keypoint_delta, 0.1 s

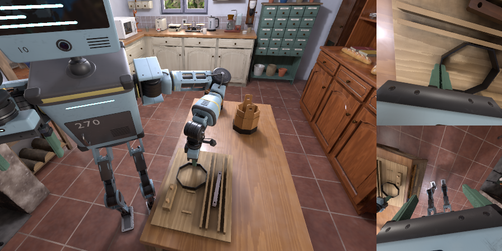R -398 325 301, 0 100 0, -94 0 -34, 110. L 18 679 583, 0 100 1, -21 1 -98, 3. Base. Camera 1510, -1 61 80, 100 2 0

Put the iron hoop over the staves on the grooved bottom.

R500500500 L502479501502500505500500496 B500500500
